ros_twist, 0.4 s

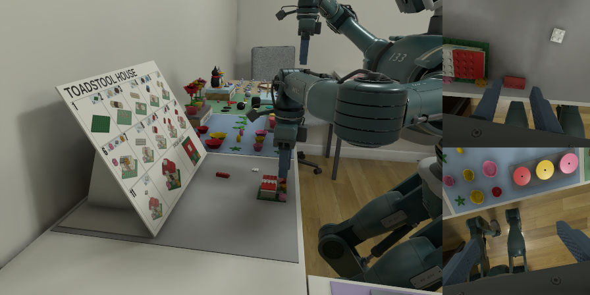R 329 -208 258, 0 0 -100, 0 -100 0, 110. L 361 177 33, -1 -1 -100, -11 -99 1, 41. Base. Camera 367 942 363, 18 -92 -35, -98 -20 1

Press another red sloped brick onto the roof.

right_twist: {linear: {x: 0.000, y: 0.000, z: 0.000}, angular: {x: 0.00, y: 0.00, z: 0.00}}
right_gripper: {position: 0.110}
left_twist: {linear: {x: 0.000, y: 0.000, z: -0.007}, angular: {x: 0.00, y: 0.01, z: 0.20}}
left_gripper: {position: 0.041}
cmd_vel: {linear: {x: 0.000, y: 0.000}, angular: {z: 0.000}}
